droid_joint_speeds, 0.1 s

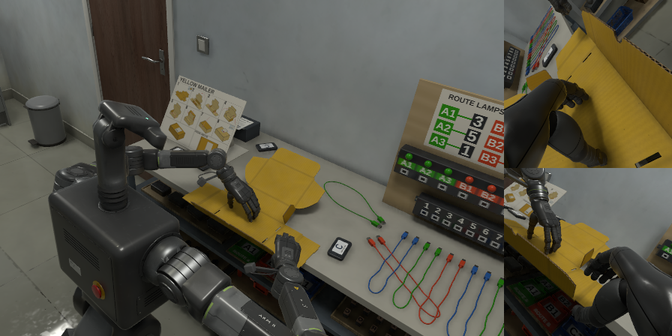R joints 14 82 -37 132 -8 -12 88, 412 -207 915, 41 45 -79, 74 35 58, 51, tips 15 14 124, 21 80 125, 4 80 125, -13 81 122, -28 83 109. L joints 73 30 -73 83 92 -59 -49, 532 40 866, 18 -3 -98, 2 100 -2, 88, tips 12 5 124, 20 -98 125, 4 -98 125, -12 -99 122, -28 -99 105. Torso joints 262. Base. Camera -365 -675 1805, 67 51 -54, 64 -77 7

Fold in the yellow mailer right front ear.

[-1.14, -0.24, 0.67, 0.10, -1.09, -0.10, 0.58, 0.46, 0.000, 0.000, 0.000, 0.000, 0.000, 0.000, 0.000, 0.000, 0.000, 0.000, 0.000, 0.000, 0.000, 0.000, 0.000, 0.00, 0.00, 0.00, 0.00, 0.00, 0.00, 0.00, 0.09, 0.000, 0.000, 0.000, 0.000, 0.000, 0.000, 0.000, 0.000, 0.000, 0.000, 0.000, 0.000, 0.000, 0.000, 0.000, -0.001, 0.000, 0.000, 0.00]
